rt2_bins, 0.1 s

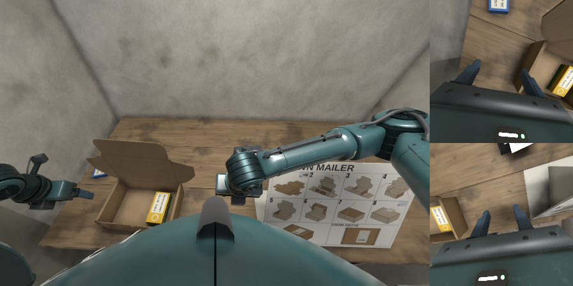R 325 -59 162, 24 -1 -97, -6 -100 0, 50. L 330 453 124, 27 2 -96, 7 -100 0, 85. Base. Head 0 48. Camera 108 0 630, 67 0 -74, 0 -100 0

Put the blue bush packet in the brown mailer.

0 128 128 128 128 128 128 138 139 139 124 127 130 132 57 128 128 128 128 128
